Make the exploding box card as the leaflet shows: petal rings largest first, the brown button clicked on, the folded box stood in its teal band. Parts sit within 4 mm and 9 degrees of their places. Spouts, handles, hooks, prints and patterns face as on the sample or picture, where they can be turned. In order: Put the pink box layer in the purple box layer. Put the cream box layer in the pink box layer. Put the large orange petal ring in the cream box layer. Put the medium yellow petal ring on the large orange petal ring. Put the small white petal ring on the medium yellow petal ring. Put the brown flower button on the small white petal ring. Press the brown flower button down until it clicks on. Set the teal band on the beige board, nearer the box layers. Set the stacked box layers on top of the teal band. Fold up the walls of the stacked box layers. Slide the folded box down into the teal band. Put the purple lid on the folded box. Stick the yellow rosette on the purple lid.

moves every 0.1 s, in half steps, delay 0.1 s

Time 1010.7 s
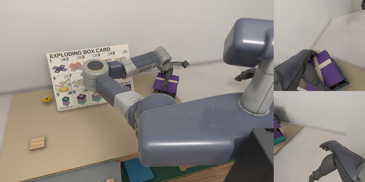C540 R642670468451587490480500598096t515487623i521606624m504607625r487607621l472604602e676664380 L543667471505600499469501405096t515517620i520391622m504392624r488392620l472398603e465612404

L498500499498500499500
L495504495490500494500
L490508492483498490500
L492512494480498489500
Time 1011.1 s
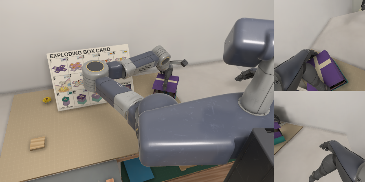C540 R642670467451587490480500598096t515487623i521606624m504607625r487607621l472604602e676664380 L542668470508599493469496405096t515517620i520391622m504392624r488392620l472398603e464613404

L497516497483498490500
L501514496488500493500
L502508493
L502502491
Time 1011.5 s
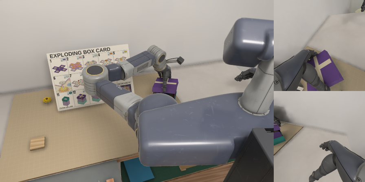C540 R642670468451587490480500598096t515487623i521606624m504607625r487607621l472604602e676664380 L542671469514597482469487406096t515517620i520391622m504392624r488392620l472398603e464617404

L501502489
L503502489
L504502491502500501500
L502504493505500503500e502490501
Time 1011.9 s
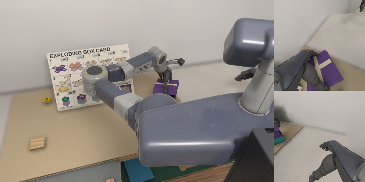C540 R642670467451587490480500598096t515487623i521606624m504607625r487607621l472604602e676664380 L543672468514597482469487406096t515517620i520391622m504392624r488392620l472398603e464618404

L501506496509500504500
L499506496512500505500
L499508496512500507500
L501508496512500507500
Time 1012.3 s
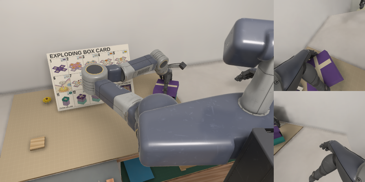C540 R642670468451587490480500598096t515487623i521606624m504607625r487607621l472604602e676664380 L543673467511599488469492405096t515517620i520391622m504392624r488392620l472398603e463616404

L501508496512500505500
L499510498512500505500
L499514498509500504500
L499516498
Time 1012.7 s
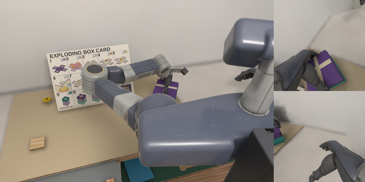C540 R642670467451587490480500598096t515487623i521606624m504607625r487607621l472604602e676664380 L543676468506600498470500405096t515517620i520391622m504392624r488392620l472398603e463616404

L498516499
L498514499
L499512498
L499508496i501503501m500503501e502498501
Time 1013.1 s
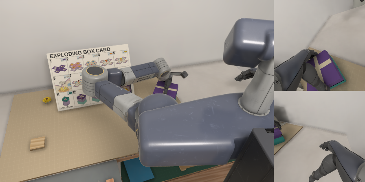C540 R642670467451587490480500598096t515487623i521606624m504607625r487607621l472604602e676664380 L543679468506600499470501405096t515517620i520391622m504392624r488392620l472398603e463618404

L500504494i501502501m500502501
Lt500499500i500501500m500501500r500501500
Lt500501500i499500500m500500499r500499500l500499500
Lt500503499i499498499m500498499r500498499l500498499
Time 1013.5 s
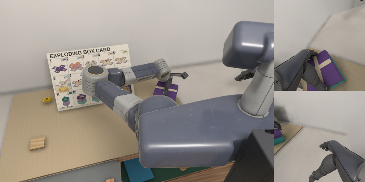C540 R642670468451587490480500598096t515487623i521606624m504607625r487607621l472604602e676664380 L543680467506600499470501405096t515518620i521391622m504391624r488391620l472398603e464617404

Lt500504498i500497498m500497498r500496498l500497498
Lt499504497i500496497m500496497r500496497l500496497
Lt501506496i500491494m500491494r500491494l500489492
Lt499505497i501493495r500492495l499489491
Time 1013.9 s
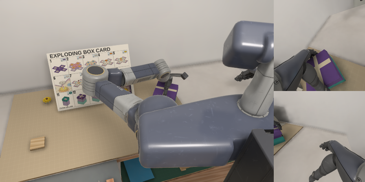C540 R642670467451587490480500598096t515487623i521606624m504607625r487607621l472604602e676664380 L543680467506600499470501405096t515523617i520386619m504387621r488387617l472393600e464617404

Lt499503498
Lt500501499
Ll500499500
Ll501501501
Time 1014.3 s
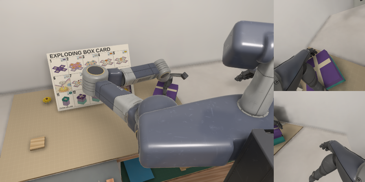C540 R642670467451587490480500598096t515487623i521606624m504607625r487607621l472604602e676664380 L543680467506600499470501405096t515526615i521381615m503380617r488380613l471383592e464618404

Ll501500500
Lr500499500l500499500
hold
hold
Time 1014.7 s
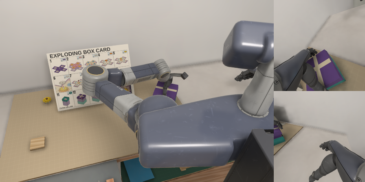C540 R642670468451587490480500598096t515487623i521606624m504607625r487607621l472604602e676664380 L543680467506600499470501405096t516526615i521381615m503380617r487379613l472382592e464617404

hold
L497498497
hold
hold
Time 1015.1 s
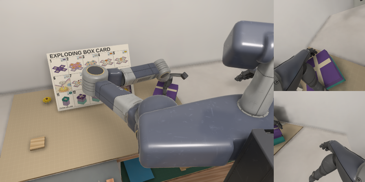C540 R642670468451587490480500598096t515487623i521606624m504607625r487607621l472604602e676664380 L543680467506600499470501405096t516526615i521381615m503380617r487379613l472384593e463617404

hold
L499482498
L497464497
L484456494501498502500
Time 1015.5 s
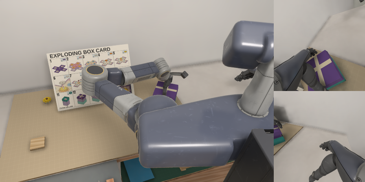C540 R642670468451587489480500598096t515487623i521606624m504607625r487607621l472604602e676664380 L543677467506600499470501405096t516526615i521381615m503380617r487379613l472384594e463617403

L467458493502494501500
L436474486502488499500e466482458
L407492478502484499500e451488437
L392502476502482501500e449496427
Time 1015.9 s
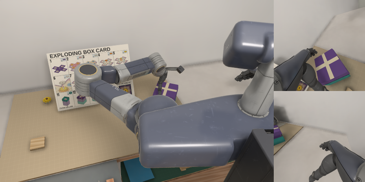C540 R643670468451587489480500598096t515487623i521606624m504607625r487607621l472604602e676664380 L533670465505600501476502403096t516526615i521381615m504380617r487379613l472384594e459612398

L390504476504480501500e452502422
L392504476504480501500e457502419
L394502475502482501500e466500420
L394502477503482503500e473502424
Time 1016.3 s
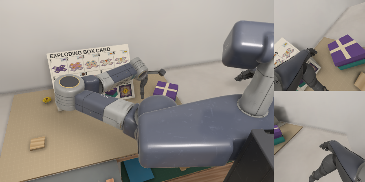C540 R642670467451587490480500598096t515487623i521606624m504607625r487607621l472604602e676664380 L512671461505600504489505401096t516526615i521381615m504380617r487379613l472384594e447612380

L392502478503480503500e477506425
L392502476502480501500e481506422
L392502476502482501500e489500430
L392502478503482503500e492500434
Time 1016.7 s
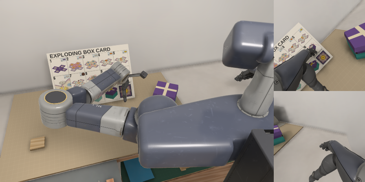C540 R642670467451587490480500598096t515487623i521606624m504607625r487607621l472604602e676664380 L488672457502600507503507400096t516526615i521381615m504380617r487379613l472384594e442613362

L392502478503480503500e496502441
L394502477503480503500e497508445
L394502477503480503500e500504448
L392502478503480503500e502504454
